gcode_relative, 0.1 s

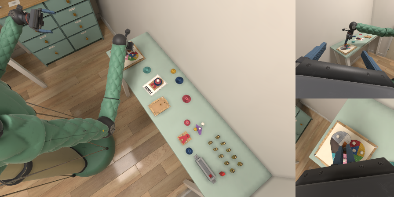R 804 -21 78, 47 22 -86, 44 -90 1, 11. L 570 371 267, 49 -87 -7, -83 -43 -37, 110. Base. Camera 288 -581 936, 30 23 -92, 59 -81 -1

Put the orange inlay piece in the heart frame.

T1 G91 G1 X-3.6 Y9.2 Z-4.8 A0.3 B-0.1 C2.3 S6.6
